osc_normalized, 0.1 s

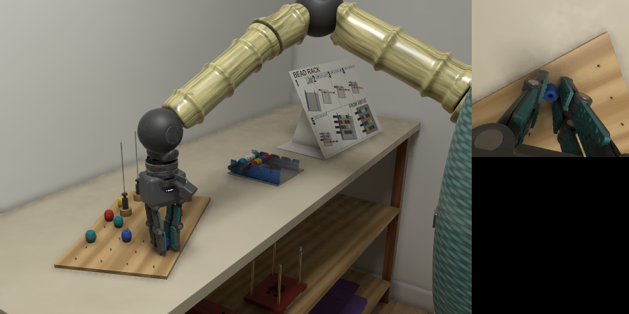R 692 167 34, 0 0 -100, 43 90 0, 18. Base. Camera 97 914 541, 47 -82 -33, -87 -50 1

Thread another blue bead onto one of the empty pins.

[0.027, -0.021, 0.069, 0.000, 0.000, 0.000, 1.00, 0.000, 0.000, 0.000]
